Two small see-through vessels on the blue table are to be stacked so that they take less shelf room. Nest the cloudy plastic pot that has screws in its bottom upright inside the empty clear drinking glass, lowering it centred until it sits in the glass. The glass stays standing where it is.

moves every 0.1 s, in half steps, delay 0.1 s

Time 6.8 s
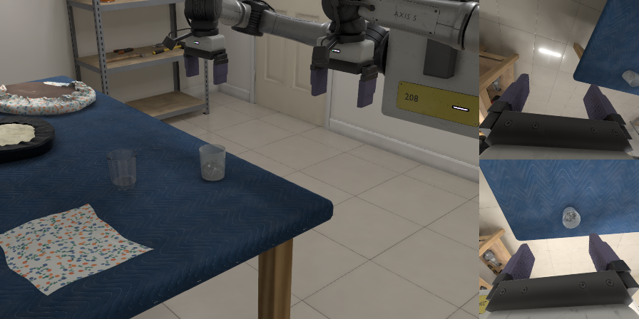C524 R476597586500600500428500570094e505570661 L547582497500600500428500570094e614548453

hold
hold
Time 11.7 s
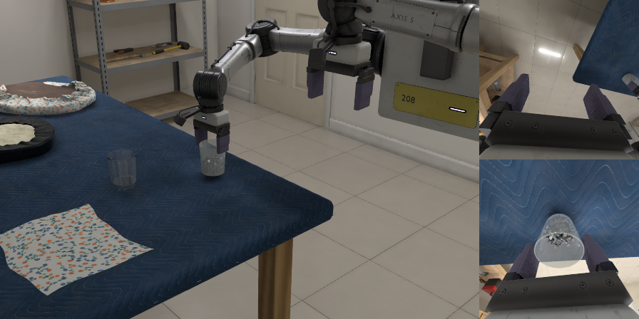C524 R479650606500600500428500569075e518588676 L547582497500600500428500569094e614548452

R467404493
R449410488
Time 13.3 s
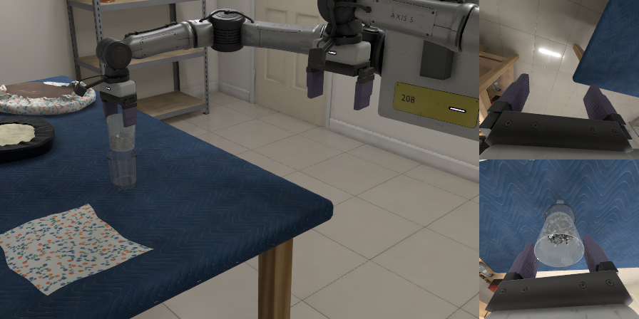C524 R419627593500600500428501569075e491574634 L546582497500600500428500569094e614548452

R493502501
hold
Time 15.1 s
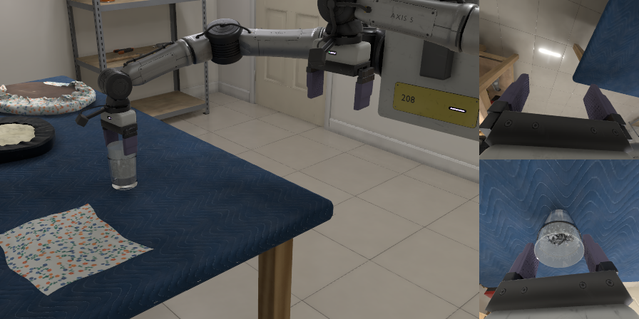C524 R418647593500600500428500569075e489581629 L546582497500600500428500569094e614548452

R502514501
hold
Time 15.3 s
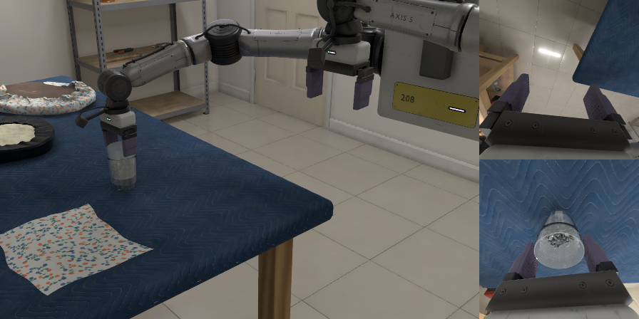C524 R418648593500600500428500569075e489582629 L546582497500600500428500569094e614548452

hold
R502508501
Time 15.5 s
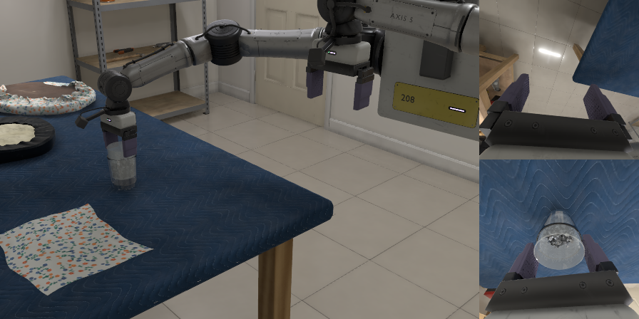C524 R418648593500600500428500569075e489582629 L546582497500600500428500569094e614548452

R502510501500500500519
hold
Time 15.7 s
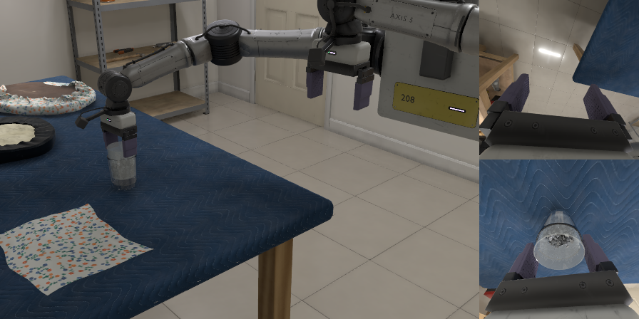C524 R418648593500600500428500569075e489582629 L546582497500600500428500569094e614548452

hold
hold
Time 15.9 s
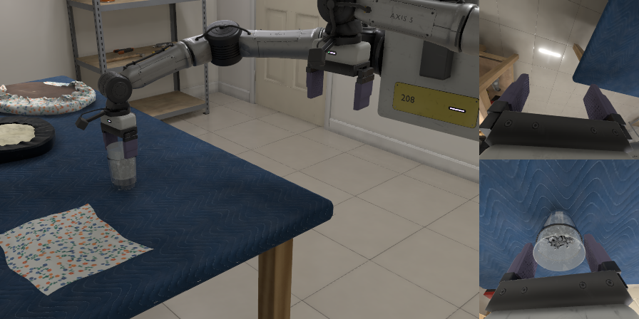C524 R418649593500600500428500569084e489582629 L546582497500600500428500569094e614548452

hold
hold
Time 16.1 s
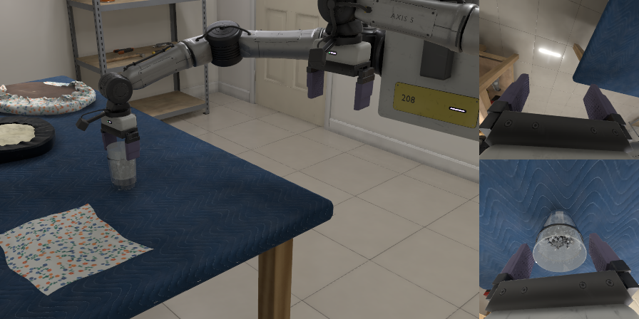C524 R418650593500600500428500569094e489582629 L546582497500600500428500569094e614548452

R500496500
R500482500
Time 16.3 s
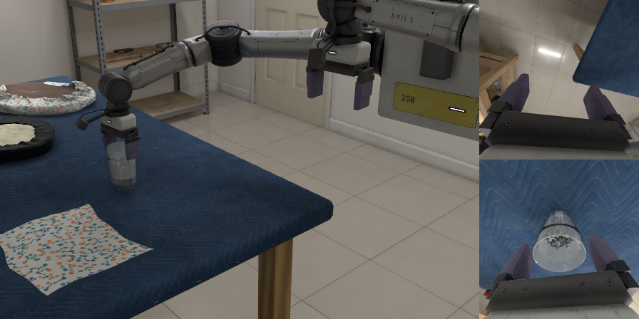C524 R418650593500600500428500569094e489582629 L546582497500600500428500569094e614548452

R500464500
R500442500
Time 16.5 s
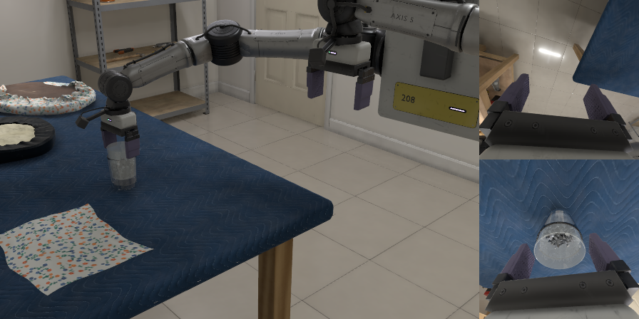C524 R418647593500600500428500569094e489582629 L546582497500600500428500569094e614548452

R500426500
R500416500e504464509
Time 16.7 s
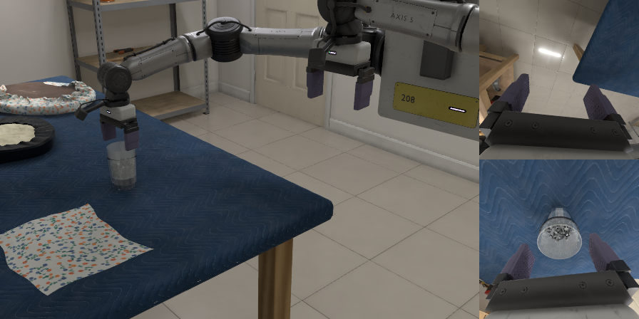C524 R418641593500600500428500569094e489580630 L546582497500600500428500569094e614548452

R499416502
R500432500
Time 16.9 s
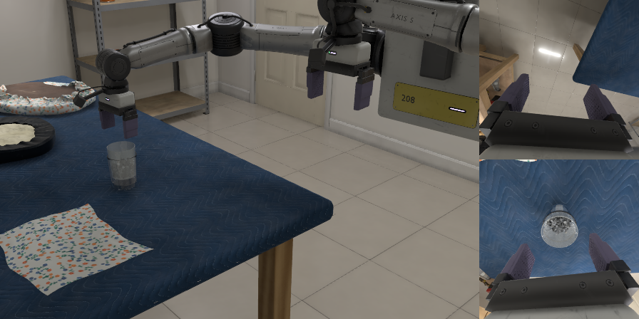C524 R418632593500600499428500569094e490576631 L546583497500600500428500569094e614548452

R500454500
R501476498
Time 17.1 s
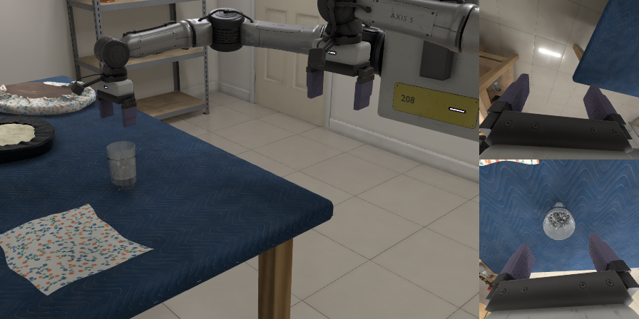C524 R418625593500600499428500569094e490573632 L546582497500600500428500569094e614548452

hold
R500500500
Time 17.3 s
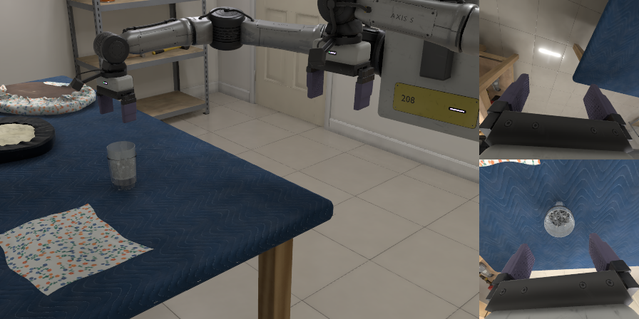C524 R418623593500600500428500569094e490573632 L546582497500600500428500569094e614548452

hold
hold
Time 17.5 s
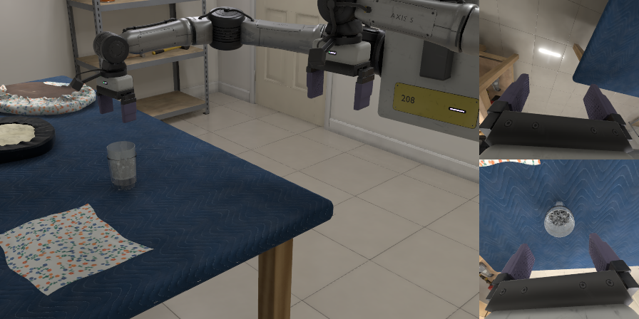C524 R418623593500600500428500569094e490572632 L546582497500600500428500569094e614548452

hold
hold
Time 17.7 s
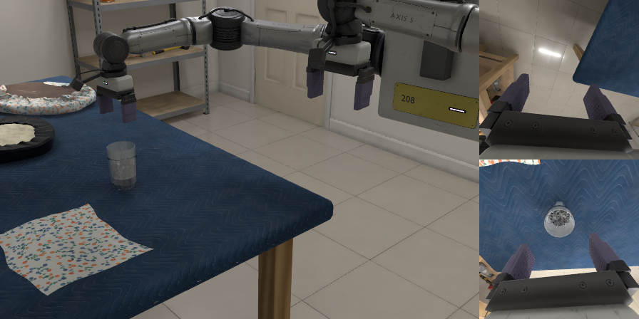C524 R418623593500600500428500569094e490573632 L546582497500600500428500569094e614548452

hold
hold
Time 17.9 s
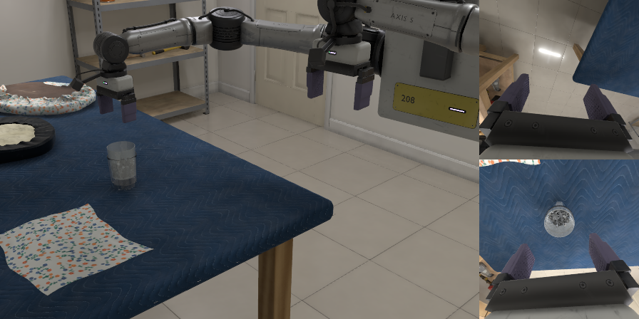C524 R418623593500600500428500569094e490573632 L546582497500600500428500569094e614548452

hold
hold
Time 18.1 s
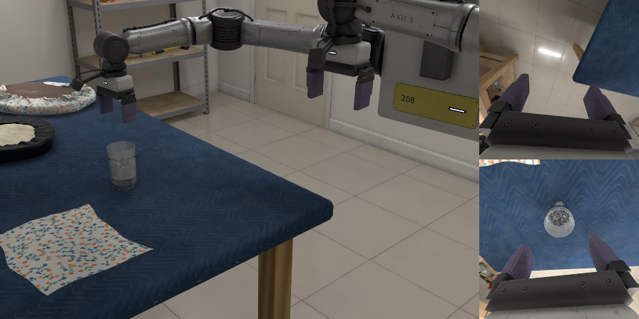C524 R418623593500600500428500569094e490573632 L546582497500600500428500569094e614548452

done
